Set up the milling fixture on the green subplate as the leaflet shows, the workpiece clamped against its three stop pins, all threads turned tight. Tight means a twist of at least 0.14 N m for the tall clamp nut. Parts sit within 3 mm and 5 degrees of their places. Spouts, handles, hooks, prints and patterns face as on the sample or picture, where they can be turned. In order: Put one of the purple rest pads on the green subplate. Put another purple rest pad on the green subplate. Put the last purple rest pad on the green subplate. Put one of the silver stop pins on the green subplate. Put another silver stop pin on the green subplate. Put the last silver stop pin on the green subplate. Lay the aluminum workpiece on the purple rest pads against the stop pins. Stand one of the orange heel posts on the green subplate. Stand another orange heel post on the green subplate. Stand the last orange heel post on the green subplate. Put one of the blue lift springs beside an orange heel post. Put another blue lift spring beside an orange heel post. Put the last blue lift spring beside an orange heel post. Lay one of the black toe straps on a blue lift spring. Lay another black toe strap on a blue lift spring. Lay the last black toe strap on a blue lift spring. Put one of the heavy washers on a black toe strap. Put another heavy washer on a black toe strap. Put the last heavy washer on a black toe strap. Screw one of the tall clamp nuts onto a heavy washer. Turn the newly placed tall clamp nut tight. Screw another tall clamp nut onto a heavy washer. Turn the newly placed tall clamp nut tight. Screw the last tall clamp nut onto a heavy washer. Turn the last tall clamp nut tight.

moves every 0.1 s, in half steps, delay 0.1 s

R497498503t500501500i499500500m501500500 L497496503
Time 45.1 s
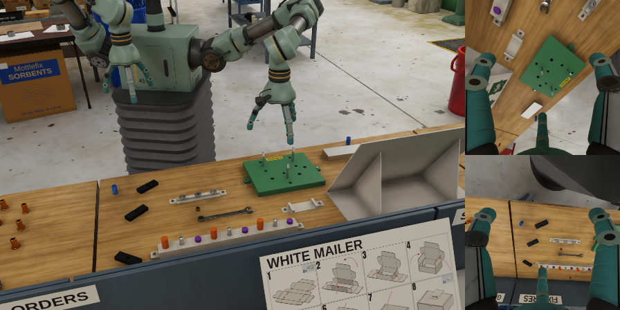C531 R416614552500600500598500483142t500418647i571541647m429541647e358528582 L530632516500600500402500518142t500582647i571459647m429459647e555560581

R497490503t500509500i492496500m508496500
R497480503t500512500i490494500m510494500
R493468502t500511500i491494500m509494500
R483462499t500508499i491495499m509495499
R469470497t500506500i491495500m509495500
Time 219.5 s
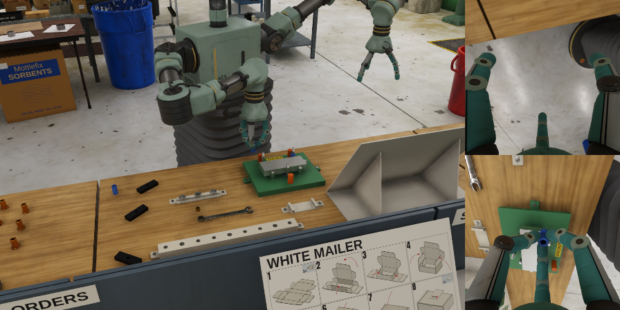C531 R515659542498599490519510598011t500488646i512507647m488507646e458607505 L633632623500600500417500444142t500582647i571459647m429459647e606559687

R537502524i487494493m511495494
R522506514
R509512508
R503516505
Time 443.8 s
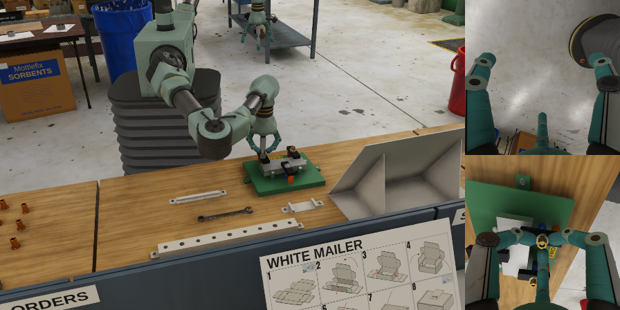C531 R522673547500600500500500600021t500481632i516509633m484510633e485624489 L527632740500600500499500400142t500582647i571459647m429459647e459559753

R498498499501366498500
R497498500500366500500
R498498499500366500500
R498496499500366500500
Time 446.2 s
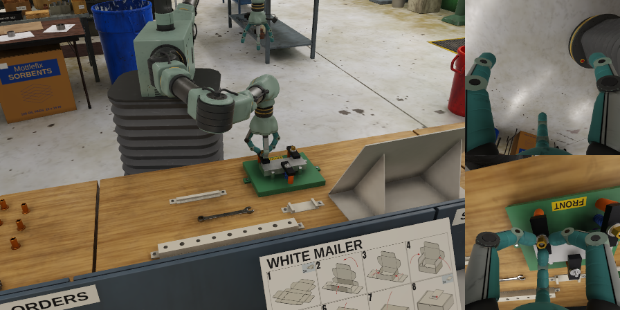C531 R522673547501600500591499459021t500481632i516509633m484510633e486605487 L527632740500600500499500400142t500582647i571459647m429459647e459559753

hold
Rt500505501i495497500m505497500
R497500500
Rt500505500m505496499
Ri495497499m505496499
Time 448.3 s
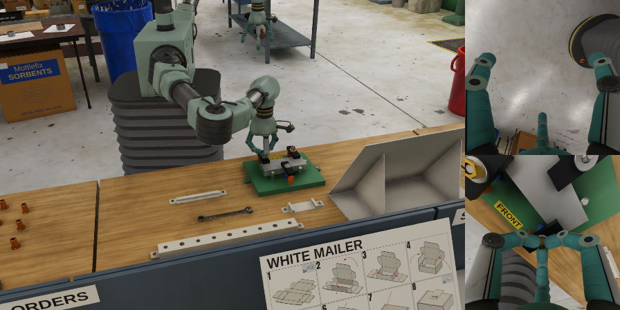C531 R522673547500600500416500446008t500488632i509506632m489506632e485613487 L527632739500600500499500400142t500582647i571459647m429459647e459559753

R499496502498636499500
R500496500498636499500
R500496500498636499500
R500496500498636499500
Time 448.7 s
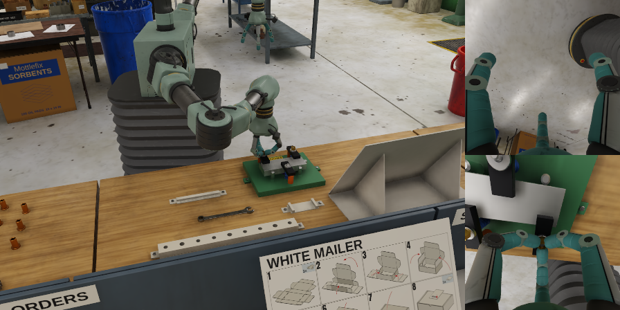C531 R522673547500600500401500512008t500488632i509506632m489506632e485617487 L527632739500600500499500400142t500582647i571459647m429459647e459559753

R500496500498638499500
R500496500500636500500
R500496500500624500500i483488484m520490483
R500496500500608500500e502514504
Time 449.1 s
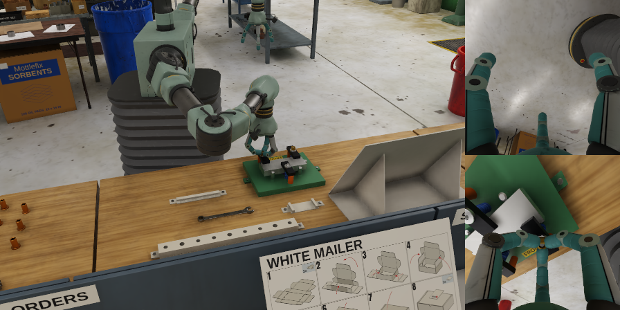C531 R522673547500600500446500584008t500488632i509506632m489506632e485621488 L527632739500600500499500400142t500582647i571459647m429459647e459559753

R500496500498578499500
R500496500498554499500
R498496499498540499500
R498496499500536500500
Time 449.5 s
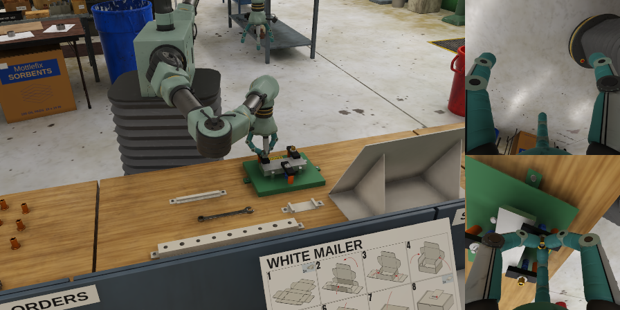C531 R522673547500600500489500599008t500488632i510506632m490506632e484623488 L527632740500600500499500400142t500582647i571459647m429459647e459559753

R498496499500538500500
R498496499500538500500
R498496499500538500500
R498496499500538500500
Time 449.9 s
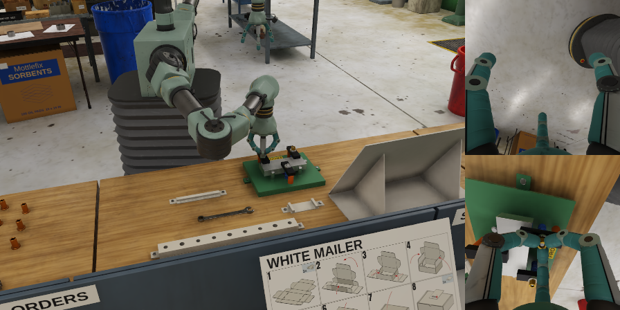C531 R522673547500600500508500600008t500488632i510506632m490506632e484625489 L527632740500600500499500400142t500582647i571459647m429459647e459559753

R498496499500540500500
R498496499500540500500
R498496499500540500500
R498496499500538500500
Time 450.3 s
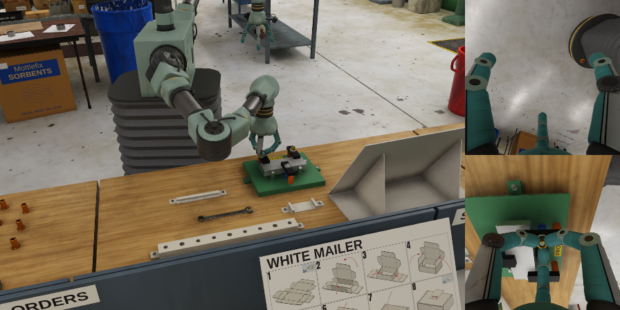C531 R522673547500600500532500595009t500487633i512505633m491507633e484626489 L527632740500600500499500400142t500582647i571459647m429459647e459559753

R497498500500538500500
R497498500498538499500i480490482m517487482
R497498500498536499500
R496498499500532500500
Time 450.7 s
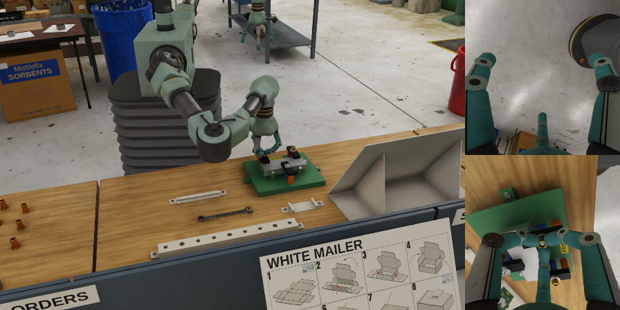C531 R522673547500600500552500585009t500487633i512504633m491508633e484628489 L527632739500600500499500400142t500582647i571459647m429459647e459559753

hold
R497498500500510500500i478492482m517485482
hold
hold
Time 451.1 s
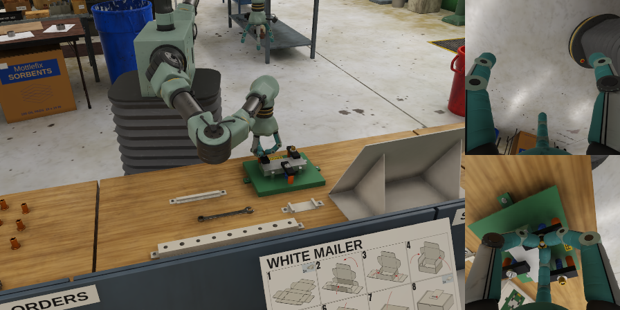C531 R522673547500600500561500579010t500487633i513504633m492509633e484629490 L527632739500600500499500400142t500582647i571459647m429459647e459559753

hold
Rt500507495i488496492m509491492
Rt500499500i499500500m501500500
Rt500498500i501501500m499501500
Rt500497500i503502500m497502500
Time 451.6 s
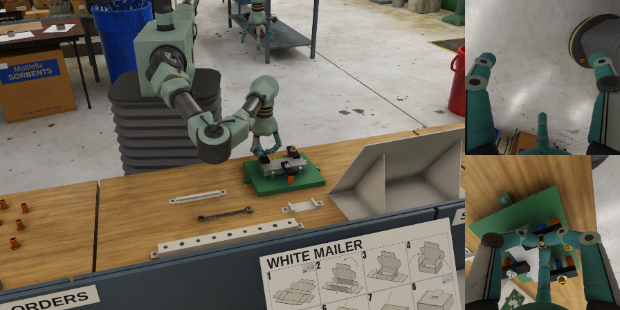C531 R522673547500600500561500579010t500486633i513503633m492509633e484629490 L527632739500600500499500400142t500582647i571459647m429459647e459559753

R498498499t500497500i503502500m496502500
Rt500495500i505504500m493502500
Rt500497500i503504500m494500500
Ri501504500
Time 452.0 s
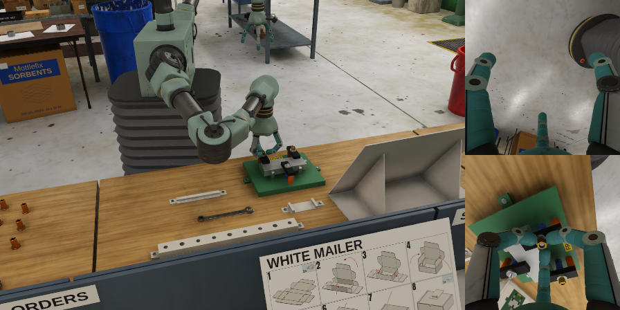C531 R522673547500600500562500579020t500481633i517506633m486511633e484629490 L527632740500600500499500400142t500582647i571459647m429459647e459559753

hold
Rm499499500
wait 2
R498482499t500498500i502501500m498501500
R497468497
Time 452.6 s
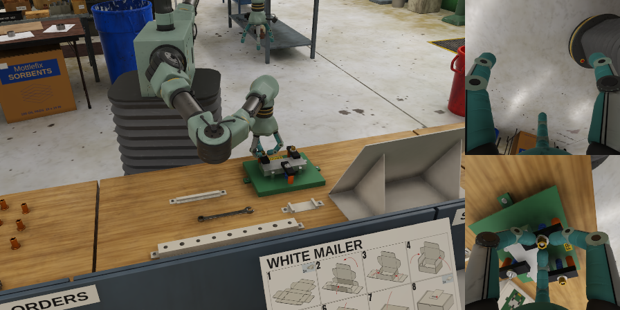C531 R522673547500600500562500579023t500480633i517509633m483510633e484629490 L527632740500600500499500400142t500582647i571459647m429459647e459559753

R498452490
R497450482
R498460462500502500500
R498478443
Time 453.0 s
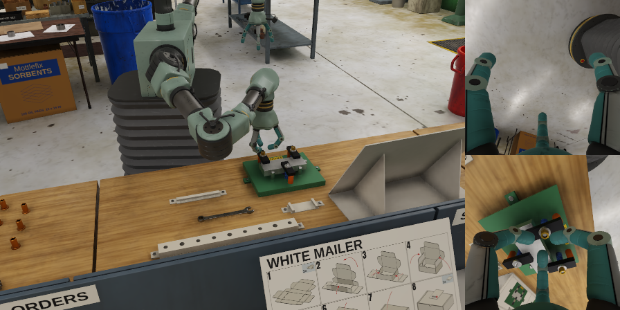C531 R522667546500600500562500579027t500478633i519510633m481511633e485625489 L527632740500600500499500400142t500582647i571459647m429459647e459559753

R499496418498502499500
R499508397498502499500
R499512378497502497500
R498514367497504497500
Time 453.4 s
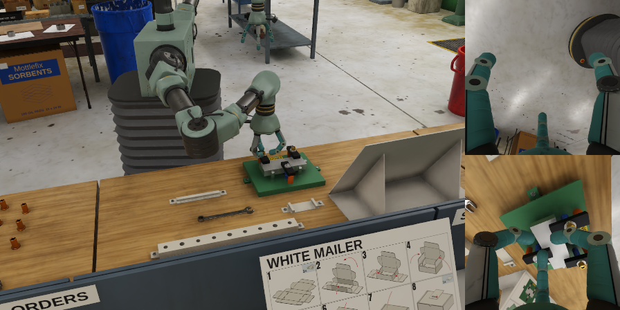C531 R523665534501600499563500578027t500478633i519510633m481511633e476621484 L527632740500600500499500400142t500582647i571459647m429459647e459559753

R496514363
R497514361497504497500
R499514362
R499514362495504496500
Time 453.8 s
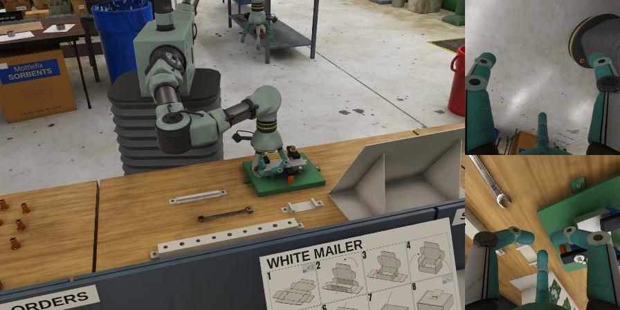C531 R523668512501600498564500577027t500478633i519510633m481511633e461614478 L527632739500600500499500400142t500582647i571459647m429459647e459559753

R499514362
R497514361
R499514362497502497500
R499514362497504497500
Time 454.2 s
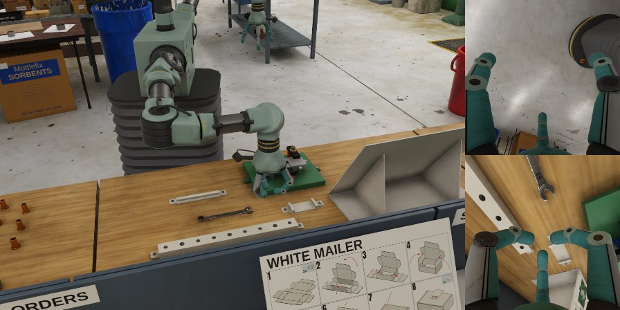C531 R523671485503600497565501576027t500478633i519510633m481511633e452608476 L527632739500600500499500400142t500582647i571459647m429459647e459559753

R499514362495504496500
R499514362
R498514364495502496500
R499514365497504497500
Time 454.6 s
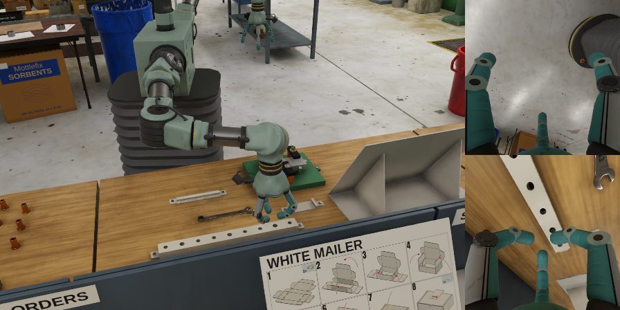C531 R523674462504600495567501575027t500478633i519510633m481511633e451607476 L527632739500600500499500400142t500582647i571459647m429459647e459559753

R499512368495504496500
R500512377
R499510397497502497500
R499510421
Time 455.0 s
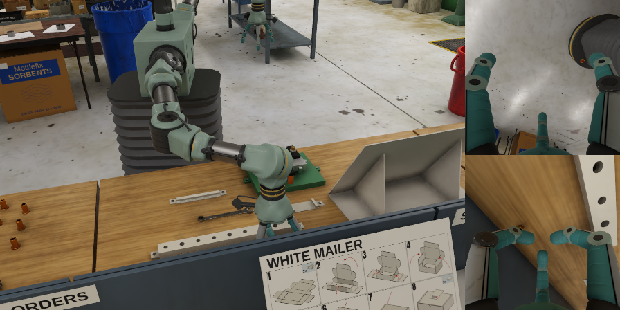C531 R524676439506600494568501573027t500478633i519510633m481511633e457613477 L527632739500600500499500400142t500582647i571459647m429459647e459559753

R499514446
R499518465
R498524480
R498526490
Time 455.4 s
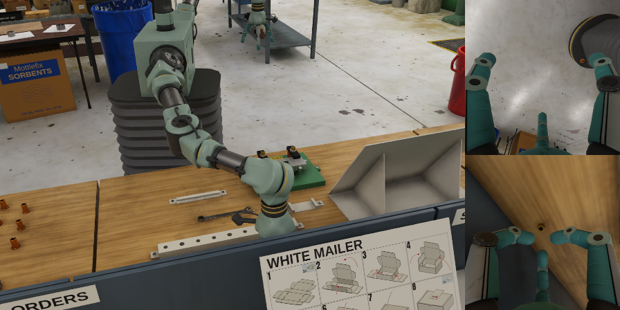C531 R524679430506600494568501573027t500478633i519510633m481511633e466616480 L527632739500600500499500400142t500582647i571459647m429459647e459559753

R497520497498502499500
R497508500
hold
hold
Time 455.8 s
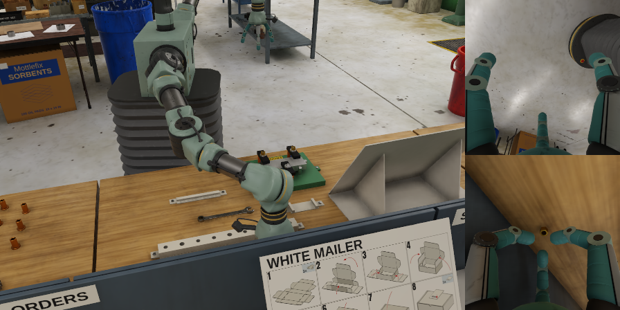C531 R524683429506600493569501573027t500478633i519510633m481511633e468618481 L527632739500600500499500400142t500582647i571459647m429459647e459559753

hold
hold
R497496503
R498496506
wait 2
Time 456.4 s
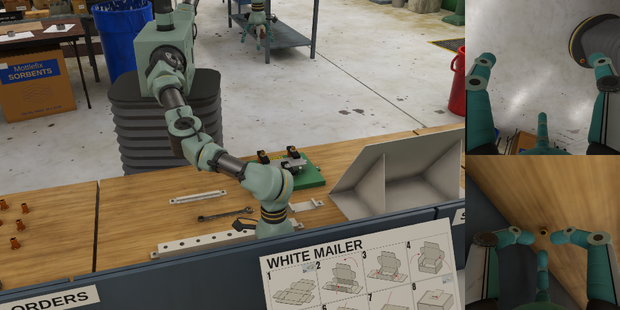C531 R524683429506600493569501572027t500478633i519510633m481511633e468618480 L527632739500600500499500400142t500582647i571459647m429459647e459559753

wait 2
R497506500500498500500
R496516502500496500500
R496524502500494500500
R495526503
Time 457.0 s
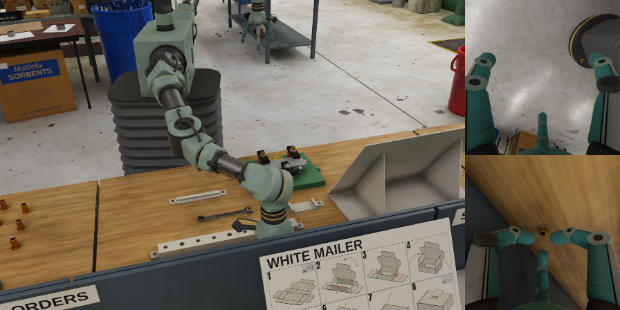C531 R524684429506600493568501573027t500478633i519510633m481511633e468619480 L527632739500600500499500400142t500582647i571459647m429459647e459559753

R496522502499496502500
R496516502
R497512503
R496510502
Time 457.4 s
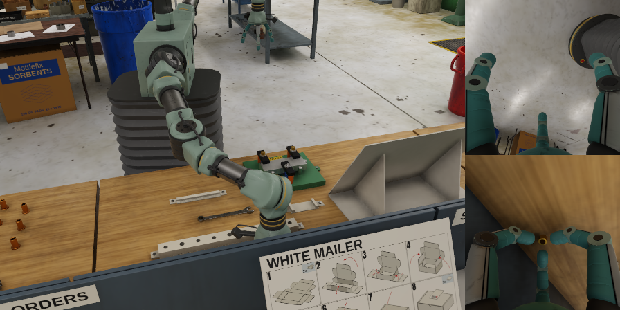C531 R523688429506600493566502575027t500478633i519510633m481511633e468621481 L527632739500600500499500400142t500582647i571459647m429459647e459559753

R497508503
hold
R499498502
Ri500501500
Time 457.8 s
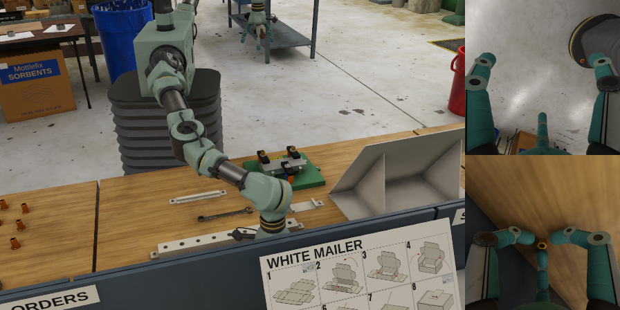C531 R523690429506600493566502575027t500478633i519510633m481511633e468621481 L527632739500600500499500400142t500582647i571459647m429459647e459559753

hold
hold
Rt500506499i496498500m505497499
hold
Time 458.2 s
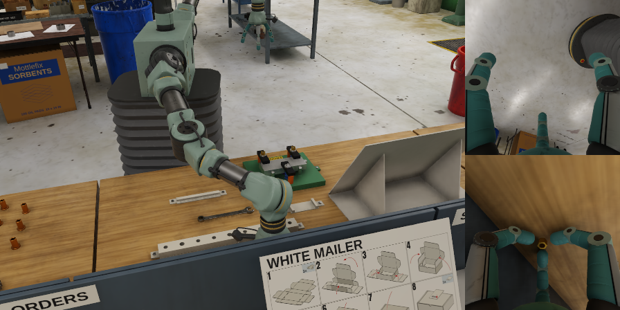C531 R523690429506600493566502575027t500478633i518511632m481511633e469621481 L527632739500600500499500400142t500582647i571459647m429459647e459559753

Rt500505500i496497500
Rt500503500i496497500m504497500
Rt500503500i496497500m504498500
Rt500504500i496498500m504498500
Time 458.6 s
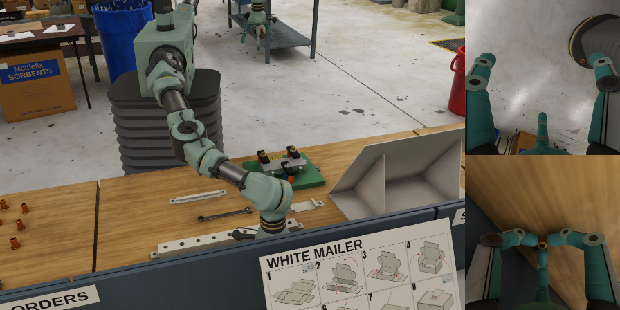C531 R523690429506600493566502575015t500485632i514508633m487508632e469622481 L527632739500600500499500400142t500582647i571459647m429459647e459559753

Rt500504500i495498500m504498500
Rt500500499i499500499m501499499
Rt500501498i496498497m503498497
Rt500502498i496497496m505497496
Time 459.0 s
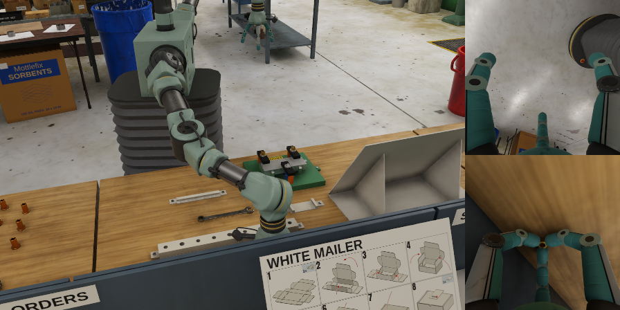C531 R523690429506600493566502575011t500487633i511507633m489507633e469621481 L527632739500600500499500400142t500582647i571459647m429459647e459559753

Ri495497497
hold
Rm504498498
hold
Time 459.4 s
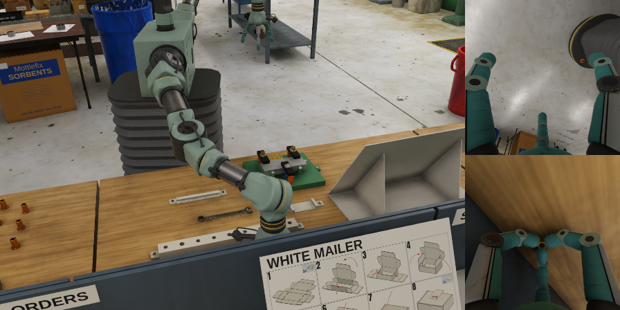C531 R523690429506600493566502575009t500487632i511506632m489506632e469621481 L527632739500600500499500400142t500582647i571459647m429459647e459559753

hold
R497484503t500505497i494496496m507497496
R497470503t500506496i492495494m508496494
R499458507
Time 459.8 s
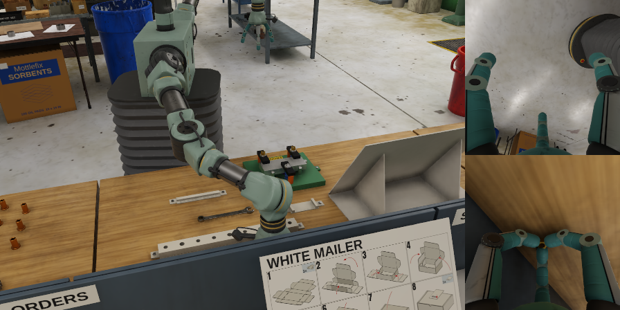C531 R523690429506600493566502575009t500487632i511506632m489506632e469621481 L527632739500600500499500400142t500582647i571459647m429459647e459559753

R498456514500496500500
R502462528500492500500
R505470541500484500500
R509480560500478500500
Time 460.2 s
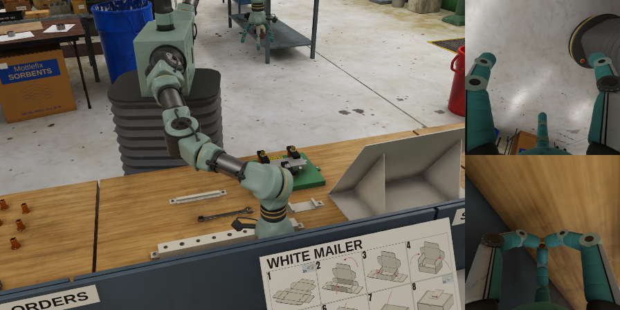C531 R524683432506600493564502577008t500487631i511506632m490506631e465618480 L527632739500600500499500400142t500582647i571459647m429459647e459559753

R512482576502470501500
R515482597502464501500
R517480609502458501500
R518478618502454501500
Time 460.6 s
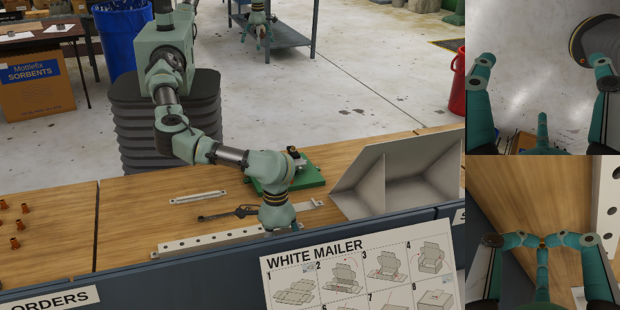C531 R526680445506600494550502587008t500487631i511506632m490506631e459615478 L527632739500600500499500400142t500582647i571459647m429459647e459559753

R520478622503452500500
R520478622503454500500
R520480622502454501500
R521478620502454501500
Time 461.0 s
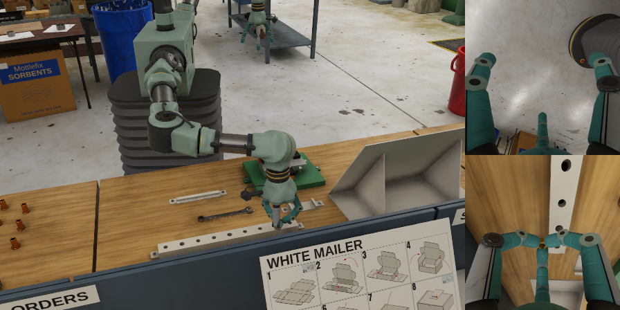C531 R530677465507600496525502597008t500487631i511506632m490506631e456612477 L527632739500600500499500400142t500582647i571459647m429459647e459559753

R521478620502452501500
R521478620503452500500
R521478620503452500500
R521478620501454498500
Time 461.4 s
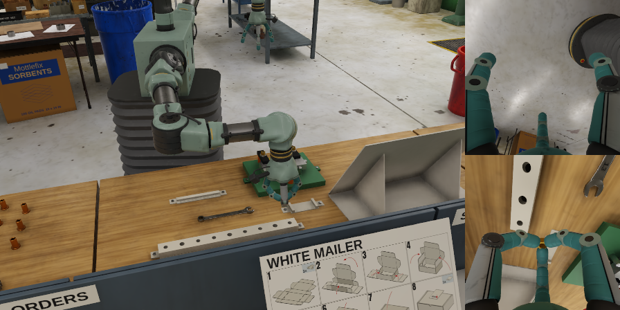C531 R533674483507600498501502600008t500487631i511506632m490506631e458613477 L527632739500600500499500400142t500582647i571459647m429459647e459559753

R520478622501454498500
R521478620501454498500
R520480619501454498500
R519480616501454498500
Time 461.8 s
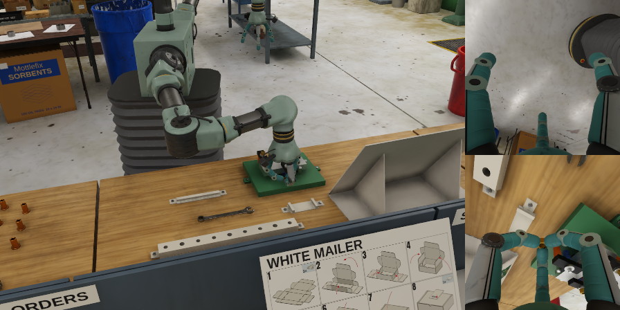C531 R537671503508600501474501597008t500487631i511506632m490506631e465617480 L527632739500600500499500400142t500582647i571459647m429459647e459559753

R519482608501458498500
R514484591501464498500
R510488569501474498500
R505494546501482498500
